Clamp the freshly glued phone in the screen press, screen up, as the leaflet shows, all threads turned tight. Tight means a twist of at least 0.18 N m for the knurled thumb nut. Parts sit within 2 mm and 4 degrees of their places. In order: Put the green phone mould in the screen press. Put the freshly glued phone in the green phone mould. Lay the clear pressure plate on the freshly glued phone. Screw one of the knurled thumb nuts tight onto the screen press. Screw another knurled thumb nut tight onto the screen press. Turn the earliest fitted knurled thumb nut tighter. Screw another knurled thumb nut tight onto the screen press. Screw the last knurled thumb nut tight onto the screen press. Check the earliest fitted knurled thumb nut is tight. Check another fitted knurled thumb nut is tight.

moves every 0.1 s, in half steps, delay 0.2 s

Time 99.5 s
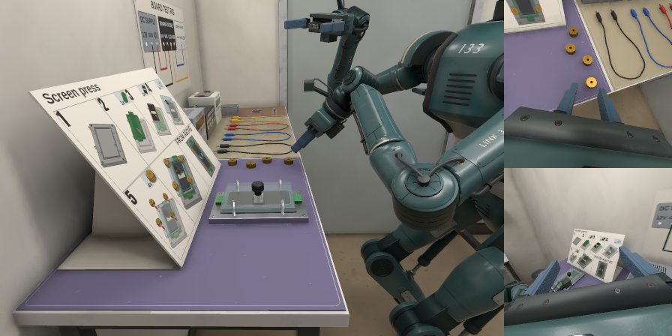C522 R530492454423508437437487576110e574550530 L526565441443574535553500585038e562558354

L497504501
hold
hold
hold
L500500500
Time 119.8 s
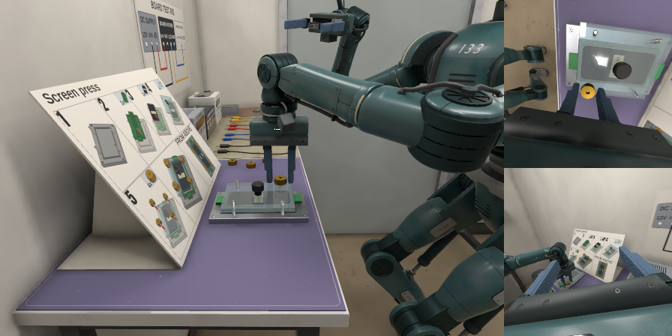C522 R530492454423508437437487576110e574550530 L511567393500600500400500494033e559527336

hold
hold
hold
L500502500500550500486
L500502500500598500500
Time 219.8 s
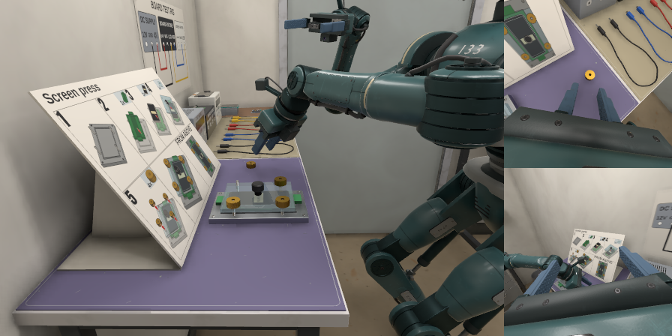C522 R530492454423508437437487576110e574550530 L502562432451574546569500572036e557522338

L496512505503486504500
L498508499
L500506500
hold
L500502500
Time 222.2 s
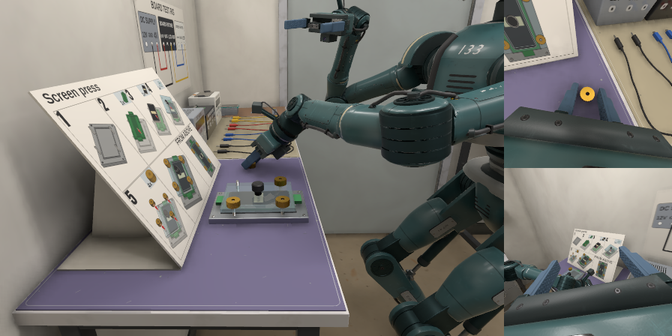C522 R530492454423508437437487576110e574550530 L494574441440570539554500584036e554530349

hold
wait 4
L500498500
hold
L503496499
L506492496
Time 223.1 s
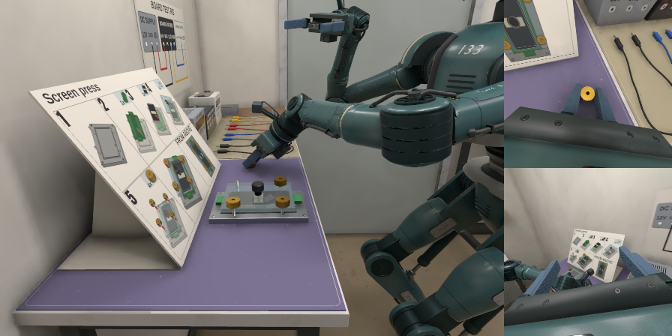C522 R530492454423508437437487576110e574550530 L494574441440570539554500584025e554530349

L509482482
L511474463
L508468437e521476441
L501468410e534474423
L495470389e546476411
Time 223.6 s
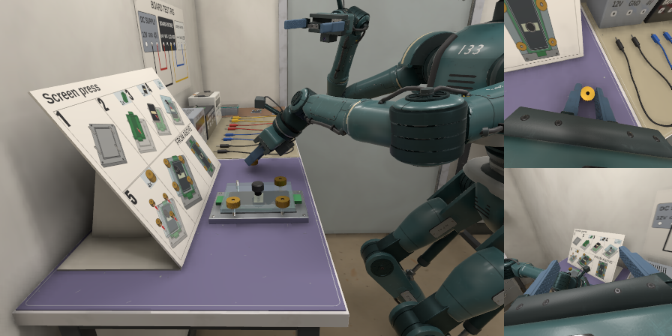C522 R530492454423508437437487576110e574550530 L496569433440570539554500584025e556527341

L492470381e551478416
L489472382e556478420
L489474384
L492482401
L494494424
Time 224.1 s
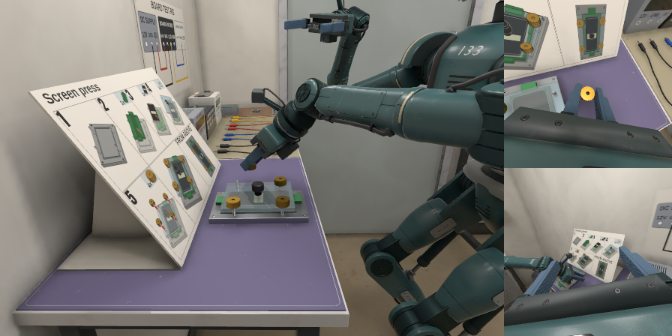C522 R530492454423508437437487576110e574550530 L494561403440570539554500584025e570521319

L497506454
L498510481
hold
L500504500
L500502500
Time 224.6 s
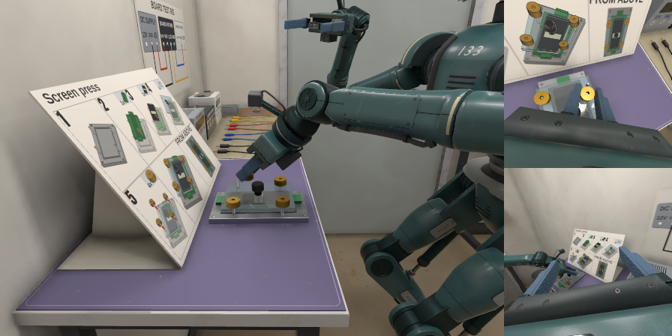C522 R530492454423508437437487576110e574550530 L493562392440570539554500584025e576522314

hold
hold
hold
L490500506
L478500514
L474502517
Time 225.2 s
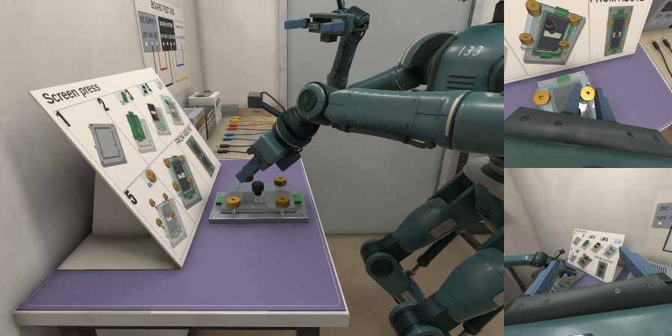C522 R530492454423508437437487576110e574550530 L492562392440570539554500584025e575522314

L479502512
L488502507
L493504506
L496508503
L498510499
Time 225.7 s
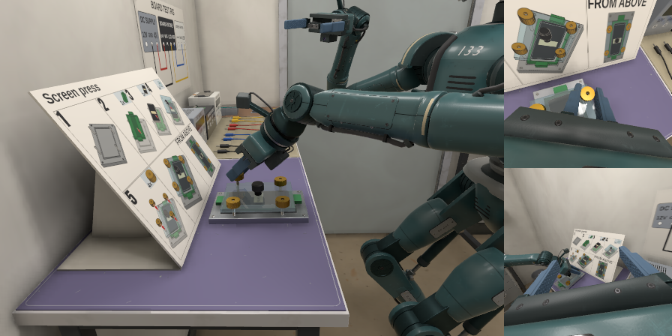C522 R530492454423508437437487576110e574550530 L487563395440570539554500584025e571522318

L501510498
L500510500
L500508500
hold
hold
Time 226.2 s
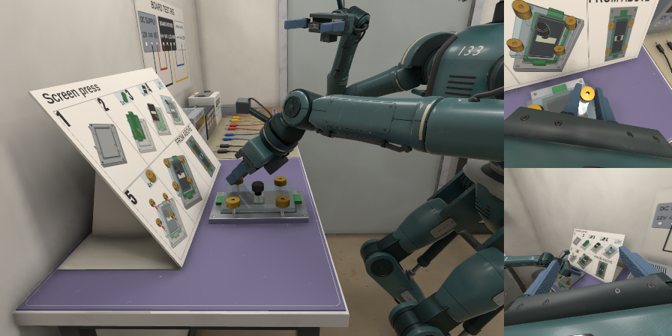C522 R530492454423508437437487576110e574550530 L487565395440570539554500584025e571523318

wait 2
L500498500498500499513
L500498500496500494500
L500502500491500482500e483478516
L502506501484494473500
L503506499479468459500
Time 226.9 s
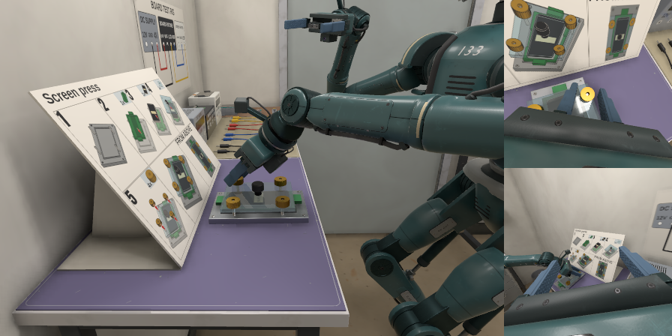C522 R530492454423508437437487576110e574550530 L487565395444575536554500584038e569521320

L505506498480440449500
L505502498485418444500
L505502498492406443500
L507500499501404447500
L506500501508402455500
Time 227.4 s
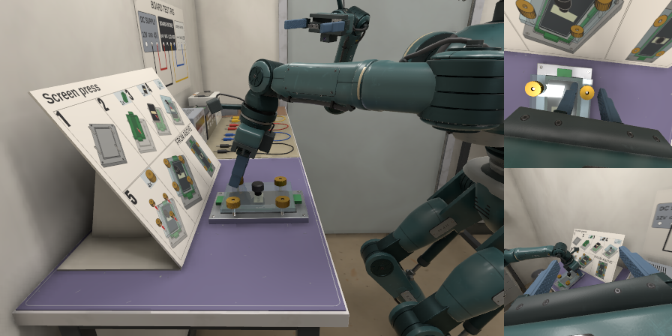C522 R530492454423508437437487576110e574550530 L488566394474597501500499600038e556514341

L504500500511402468500
L503500499509402482500
L501500498503402493500
L498500499501402498500
L498500499500400500500
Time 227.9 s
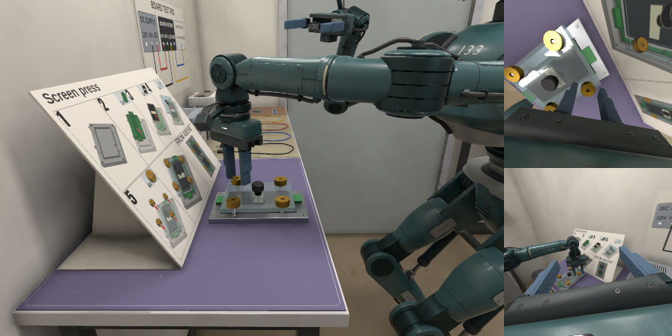C522 R530492454423508437437487576110e574550530 L489566394500600500421500562038e552514353

L498500499498400499500
L500500500498402499500
L500500500498402499500
L500500500500410500500e502494496
L500500500500422500500
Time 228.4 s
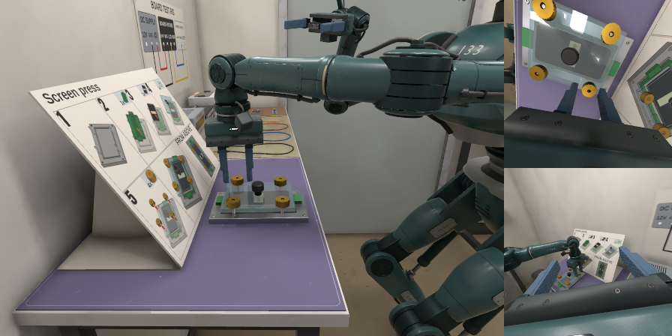C522 R530492454423508437437487576110e574550530 L489566394500600500403500477038e552514353

L500500500500446500500
L500500500500468500500
L500500500500484500500
hold
hold
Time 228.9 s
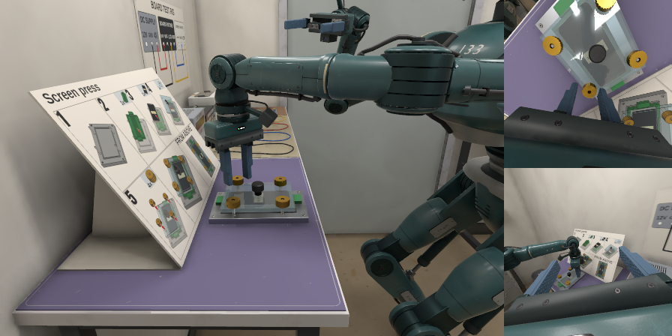C522 R530492454423508437437487576110e574550530 L489566394500600500422500437038e552513353

hold
hold
L498500499500550500481
L497500496500600500500
L497502496502620501500
L500502500502622501500
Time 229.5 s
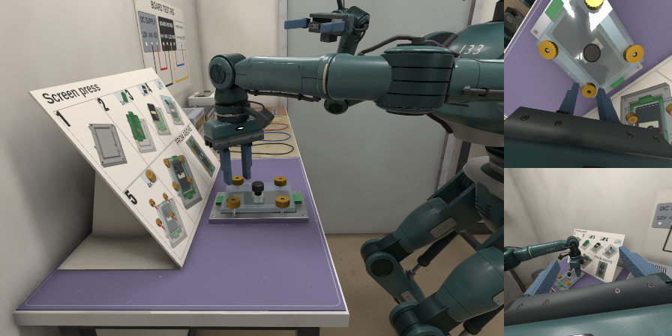C522 R530492454423508437437487576110e574550530 L488566394500600500406500467026e552514353

L498502499502622501500
L498502499499624502500
L498502499501624503500
L498502499501622503500
L498502499502622501500
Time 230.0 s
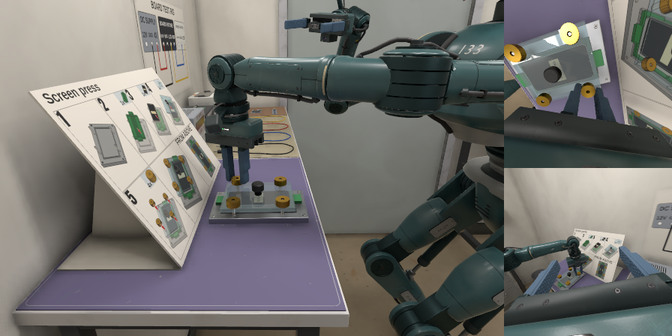C522 R530492454423508437437487576110e574550530 L488566394501600500429501570025e552514354

L498502499502622501500
L498502499501624503500
L497502501503624504500
L497502501502622501500
L497502501502622501500
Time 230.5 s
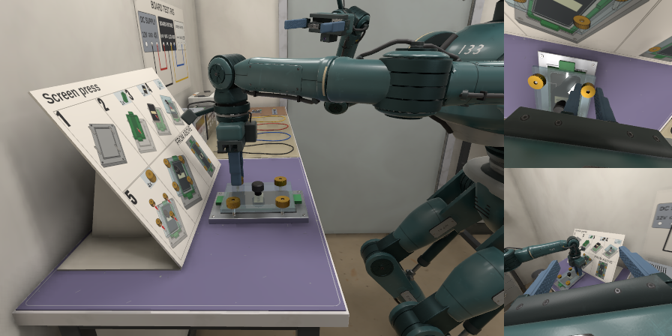C522 R530492454423508437437487576110e574550530 L488566394500600499532501595025e552515353

L497502501502624501500
L497502501502624501500
L497502501502622501500
L499502502502622501500
L499502502502622501500
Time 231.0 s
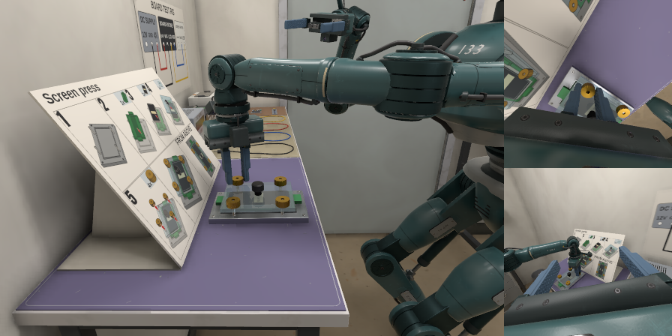C522 R530492454423508437437487576110e574550530 L488566394500600499599500513025e552515353

L499502502502622501500
L499502502502624501500
L499502502502624501500
L499502502502622501500
L499502502502624501500
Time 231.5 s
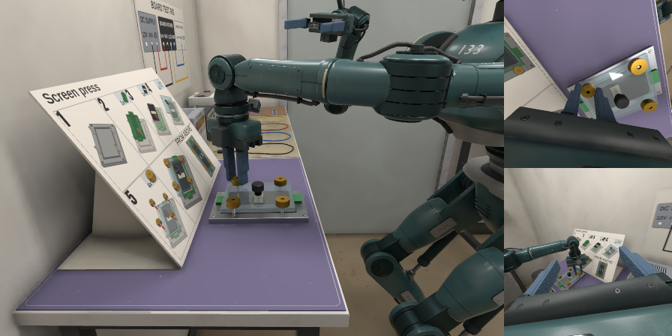C522 R530492454423508437437487576110e574550530 L488567394500600500545500411025e552516353

L500502500502624501500
L500502500502614501500
L500500500502572501500
L500500500500528500500
hold
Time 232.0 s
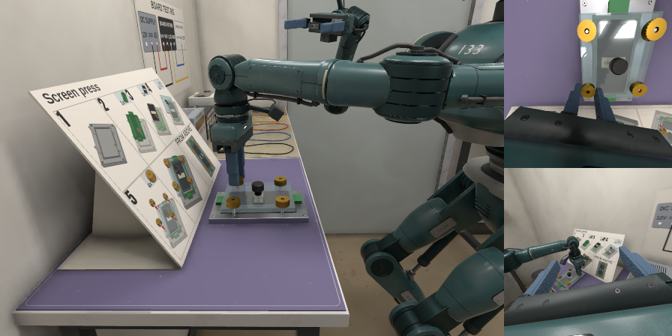C522 R530492454423508437437487576110e574550530 L488567394500600500462500408025e552516353

hold
L500500500500450500510
L500500500501400498508
L500500500501380498500
L500500500498378499500e499492502
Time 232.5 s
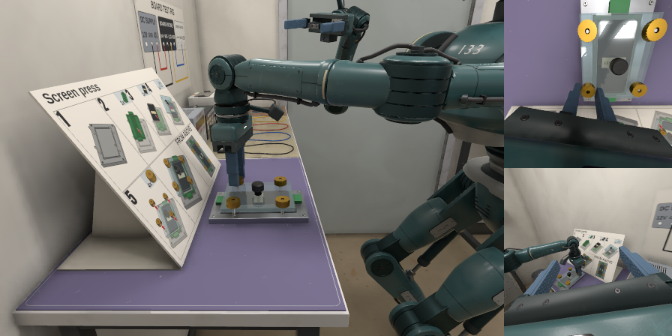C522 R530492454423508437437487576110e574550530 L488567394500600500493500400034e552516353

L500500500498378499500
L500500500498376499500
L500500500500378500500
L500500500500378500500
L500500500500376500500
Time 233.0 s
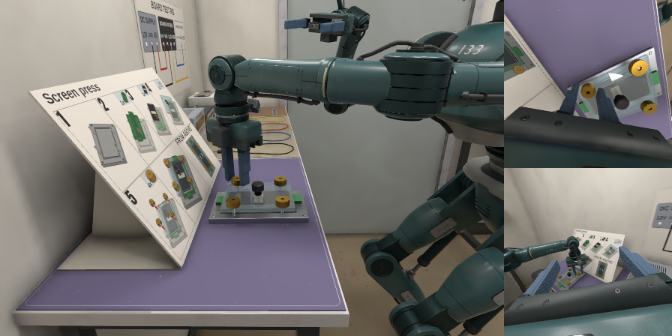C522 R530492454423508437437487576110e574550530 L488567394499600500591500459033e552515353

L500500500499376497500
L500500500499378497500
L500500500498378499500
L500500500498378499500
L500500500498378499500
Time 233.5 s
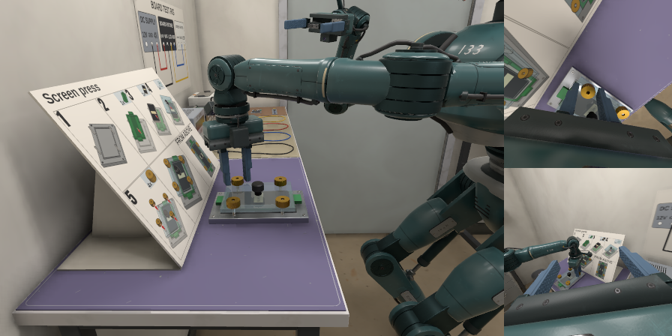C522 R530492454423508437437487576110e574550530 L488567394500600500583500556033e552515353

L500500500498376499500
L500500500500378500500
L500500500500378500500
L500500500498378499500
L500500500498376499500
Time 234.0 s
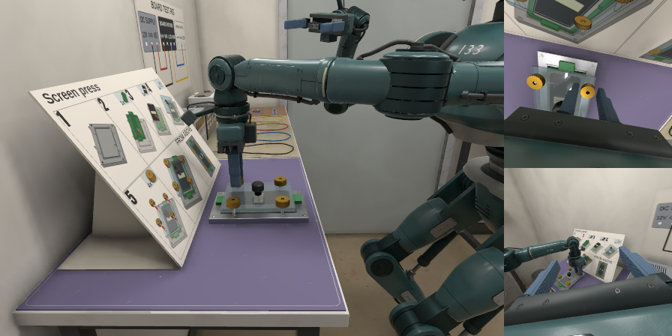C522 R530492454423508437437487576110e574550530 L488567394500600500486500599033e552515353

L500498500498376499500
L500500500499378497500
L500500500501378498500
L500500500500378500500
L500500500498378499500e499490502
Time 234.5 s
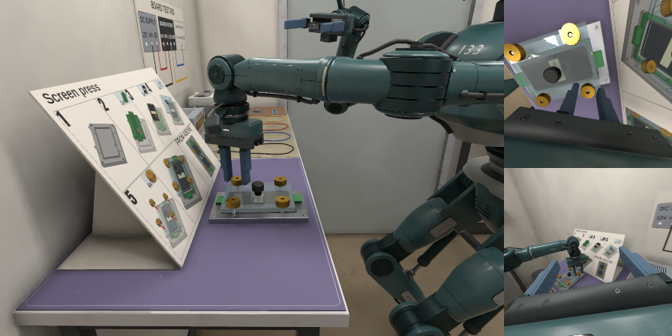C522 R530492454423508437437487576110e574550530 L488567394500600500405500531033e552515353

L499500502499378497500
L500500500498384499500
L500500500500426500500
L500500500500472500500
L500500500
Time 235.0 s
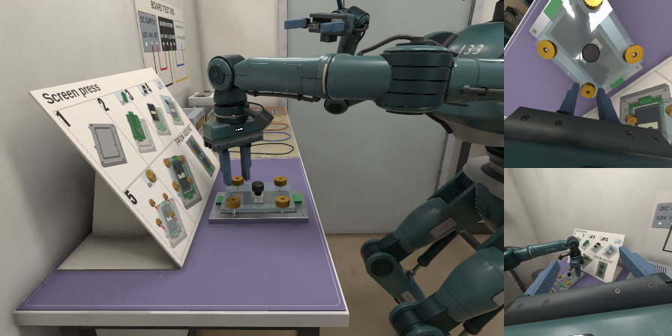C522 R530492454423508437437487576110e574550530 L488567394500600500421500438033e552513353

hold
L500500500500508500486
L500500500500550500500
L500500500500596500500
L500500500502618501500
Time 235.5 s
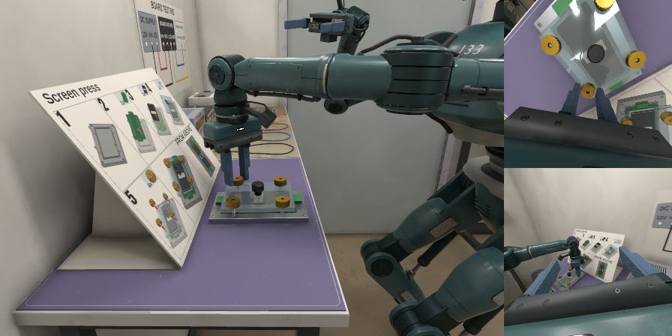C522 R530492454423508437437487576110e574550530 L488567394500600500414500449025e552513353

L501500498502620501500
L499500497502622501500
L498502499501624503500
L498502499501622503500
L498502499501622503500
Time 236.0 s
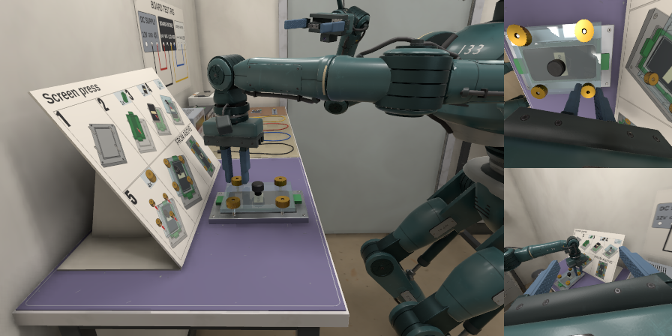C522 R530492454423508437437487576110e574550530 L488567394501600500415500553025e552514353

L498500499501622503500
L498500499501622503500
L498500499502622501500
L498502499502622501500
L497502501502624501500
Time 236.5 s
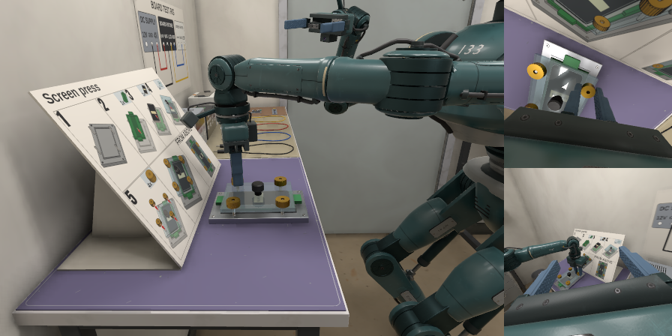C522 R530492454423508437437487576110e574550530 L488567394500600500509500600025e552515353

L497502501501622503500
L497502501502622501500
L497502501502624501500
L497502501504622502500
L499502502504622502500
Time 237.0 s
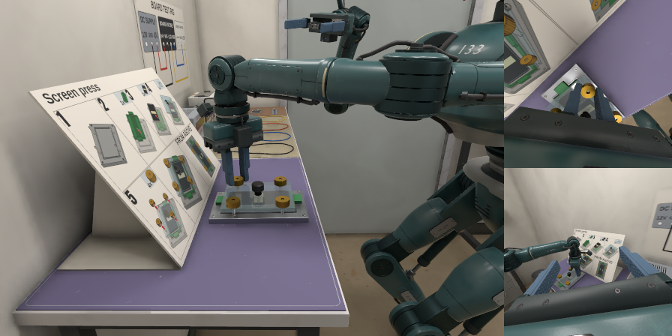C522 R530492454423508437437487576110e574550530 L488567394500600499594500535025e552515354

L499502502502624501500
L499502502502622501500
L499502502502622501500
L499502502502624501500
L499502502501622503500
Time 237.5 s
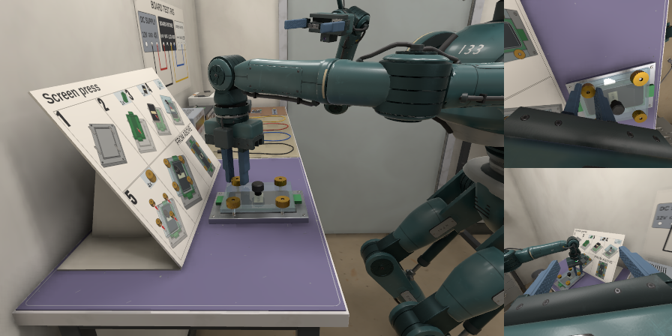C522 R530492454423508437437487576110e574550530 L488567394500600500573500431025e552516353

L500502500504622502500
L500502500502624501500
L500502500502614501500
L500500500502572501500
L500500500500528500500
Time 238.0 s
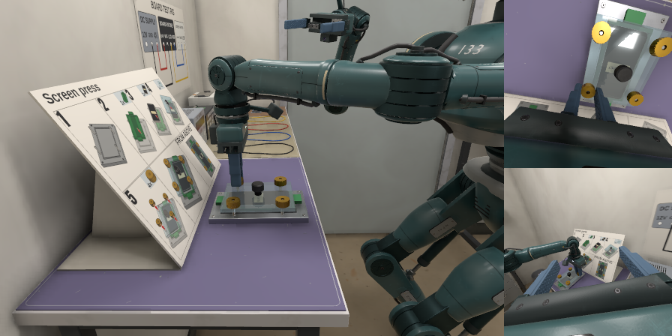C522 R530492454423508437437487576110e574550530 L488567394500600500472500404025e552516353

L500500500500506500500
hold
L500500500500492500510
L500500500500450500508
L500500500500404500500
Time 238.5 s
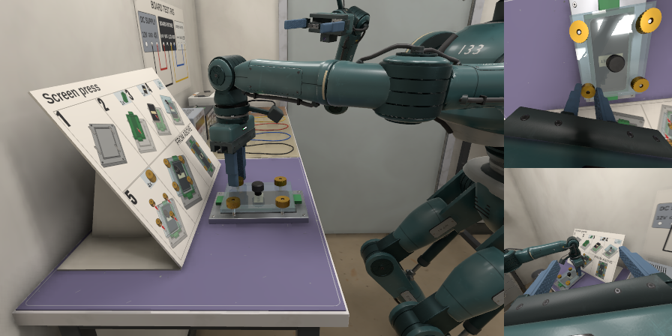C522 R530492454423508437437487576110e574550530 L488567394500600500462500407026e552516353

L500500500498382499500
L500500500499378497500
L500500500501378498500e496492503
L500500500500378500500
L500500500498376499500
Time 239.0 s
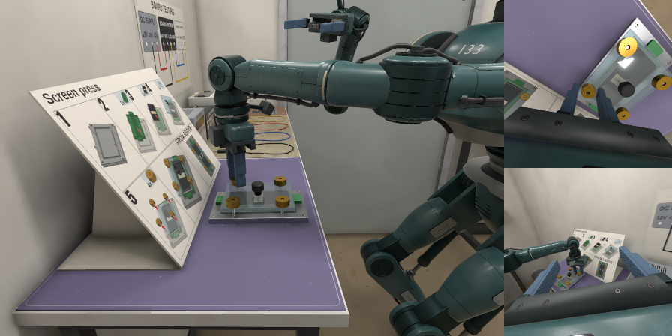C522 R530492454423508437437487576110e574550530 L488567394500600500557500418033e552516353

L500500500498378499500
L500500500498378499500
L498500499500378500500
L500500500500376500500
L500500500498376499500
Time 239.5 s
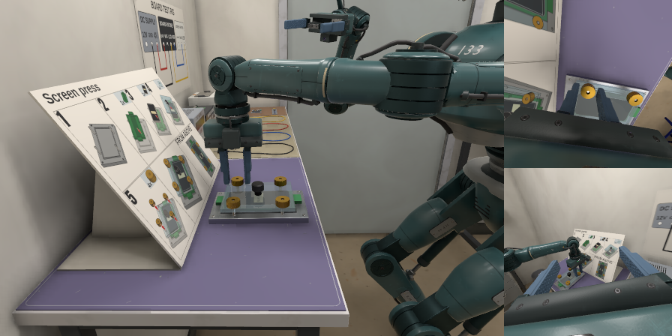C522 R530492454423508437437487576110e574550530 L488567394500600500599500515033e552515353

L500500500498378499500
L500500500500378500500
L500500500500376500500
L500500500499376497500
L499500502499378497500
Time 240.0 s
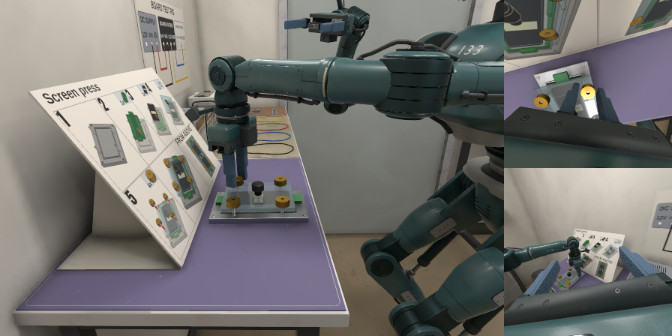C522 R530492454423508437437487576110e574550530 L488567394500600500529500596033e552515353

L500500500498378499500
L500500500498378499500
L500500500498376499500
L500500500500378500500
L500500500500378500500
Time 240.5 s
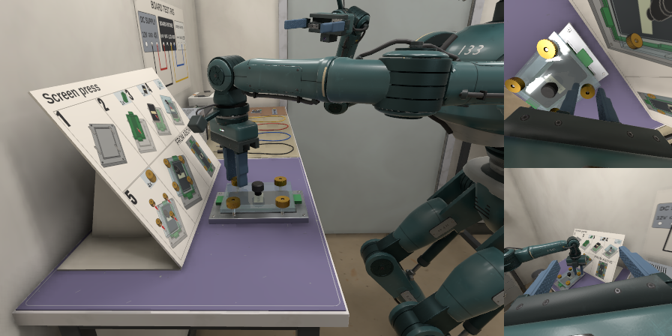C522 R530492454423508437437487576110e574550530 L488567394500600500427501568033e552515354

L501500498499376497500
L502500501499378497500
L502500501498378499500
L500500500498384499500
L498500499500426500500
